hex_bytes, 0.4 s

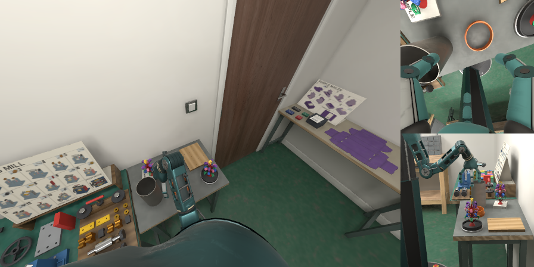R -165 676 295, 0 100 -3, 91 -1 -41, 120, tips 0 -68 153, 59 34 152, -59 34 152. Base. Head 20 47. Camera 880, 0 73 68, 100 0 0

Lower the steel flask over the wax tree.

65B49C8067F782C74E300800800800800800800800800800800800800800800
